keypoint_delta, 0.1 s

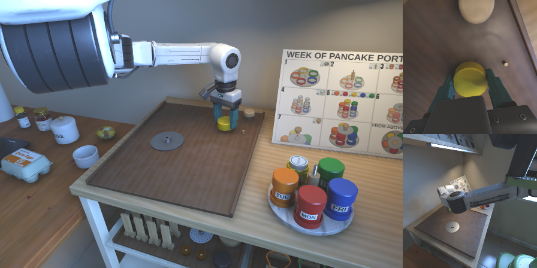R 61 491 846, 0 100 0, 74 0 -67, 57. Base. Camera 531, -3 54 84, 100 5 0

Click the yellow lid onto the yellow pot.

R509466485505501499496501502 B500500500
